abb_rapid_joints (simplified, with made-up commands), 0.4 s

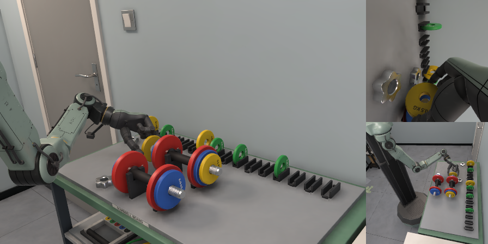R joints -73 19 85 -61 -92 8, 431 417 87, 47 -66 -59, 81 59 0, 53, tips 20 8 149, 19 107 150, 8 54 76, -13 52 67. Torso joints 668. Base. Camera 387 -696 554, 13 93 -33, 98 -17 -8
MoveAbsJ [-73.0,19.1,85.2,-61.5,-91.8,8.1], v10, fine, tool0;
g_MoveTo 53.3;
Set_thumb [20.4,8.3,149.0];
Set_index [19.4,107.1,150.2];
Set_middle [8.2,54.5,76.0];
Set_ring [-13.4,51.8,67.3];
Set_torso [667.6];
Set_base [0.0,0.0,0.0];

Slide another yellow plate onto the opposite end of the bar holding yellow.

MoveAbsJ [-72.7,18.8,85.8,-61.3,-91.5,7.8], v10, fine, tool0;
g_MoveTo 38.4;
Set_thumb [20.6,51.2,141.1];
Set_index [23.4,63.1,144.2];
Set_ring [-13.4,50.9,67.9];
Set_base [0.1,0.0,0.0];
